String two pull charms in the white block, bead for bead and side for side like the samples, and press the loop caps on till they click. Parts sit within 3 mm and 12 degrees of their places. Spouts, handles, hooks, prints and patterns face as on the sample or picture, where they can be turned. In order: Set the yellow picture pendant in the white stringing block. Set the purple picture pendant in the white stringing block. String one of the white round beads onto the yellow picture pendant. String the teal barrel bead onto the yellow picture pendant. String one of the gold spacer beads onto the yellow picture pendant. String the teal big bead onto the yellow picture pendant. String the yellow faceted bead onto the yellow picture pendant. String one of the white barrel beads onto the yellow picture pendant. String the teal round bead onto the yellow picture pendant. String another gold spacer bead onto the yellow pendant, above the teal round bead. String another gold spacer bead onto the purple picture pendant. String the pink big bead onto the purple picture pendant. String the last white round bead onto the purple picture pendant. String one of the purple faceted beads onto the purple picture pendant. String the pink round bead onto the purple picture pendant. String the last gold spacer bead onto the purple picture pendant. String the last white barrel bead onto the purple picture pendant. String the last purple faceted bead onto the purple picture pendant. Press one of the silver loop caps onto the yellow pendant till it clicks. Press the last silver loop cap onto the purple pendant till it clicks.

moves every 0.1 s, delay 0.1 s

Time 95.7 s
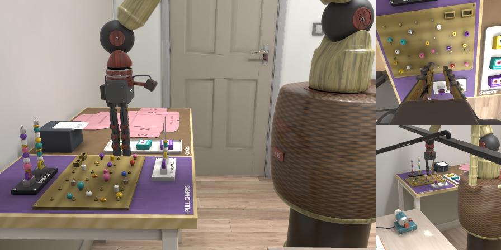C516 R455574446500600501509499600026e525430461

R467508463499504501500
R472507467499504501500
R477506472499503501500
R483503480499503501500
R488501487
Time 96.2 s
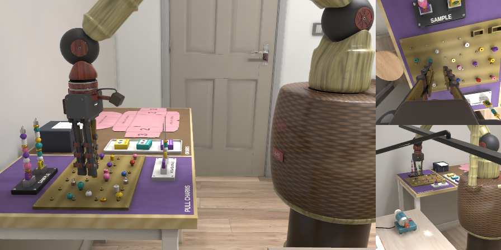C516 R440579428500600500515500599026e517443452

R493499493
R497499497
hold
hold
hold
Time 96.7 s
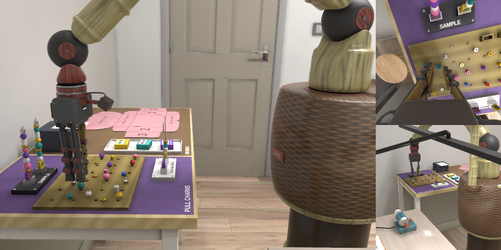C516 R437580425500600499516501599026e516444451

hold
hold
R501499502
hold
R501498502
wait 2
R501503501
R501508501
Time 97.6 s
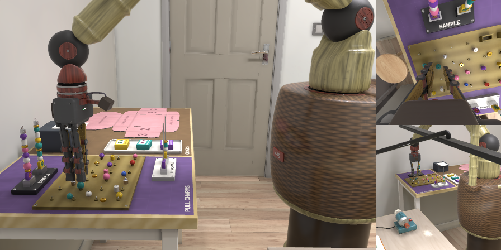C516 R437580425500600499516501599026e516445451

R501512502
R501511502500500500486
R501507501
R500502500
hold
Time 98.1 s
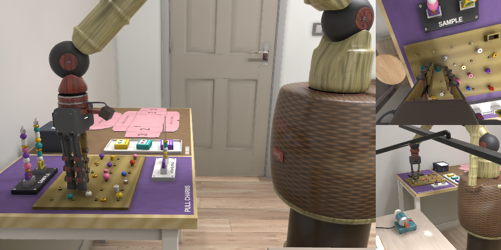C516 R437585425500600500516500599023e515448451

R501499501
hold
hold
R501499501500500500495
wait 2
R501493502
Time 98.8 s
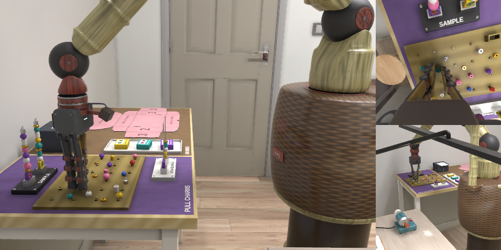C516 R437586425500600500516500599016e514449451

R502486502
R505476505
R511469510500499500500
R521468519500497500500
R529469527500496499500
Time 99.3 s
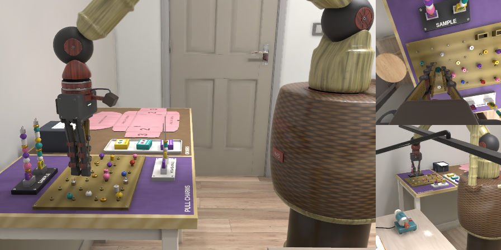C516 R440576428499600500515501599016e518441452

R534472531500496499500
R535473532500497499500
R536475532501497499500
R535475532501496499500
R535475533500496499500
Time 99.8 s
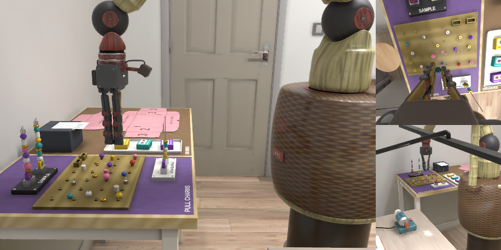C516 R459561446499600500508501600016e534418463

R535474533500496499500
R536475533500497499500
R535477532501497499500
R531482528501497499500
R526488524501497499500
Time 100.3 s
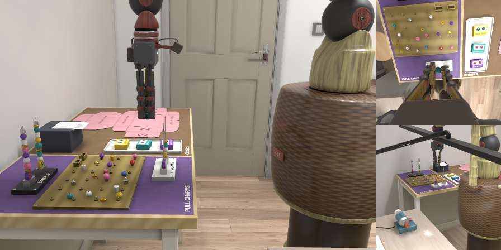C516 R475550461499600499502501600016e547407471

R520494519
R514498514500499499500
R509499508500499499500
R505499504
R502498502
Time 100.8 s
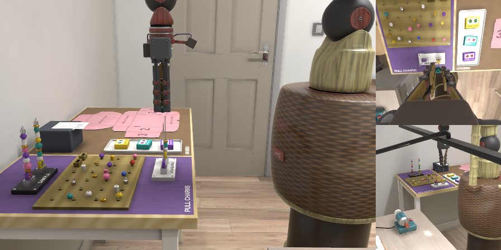C516 R483548469500600500499500600016e554402475

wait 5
R501499500
hold
hold
R501498500
hold
R502499501
R504501501
R505503501
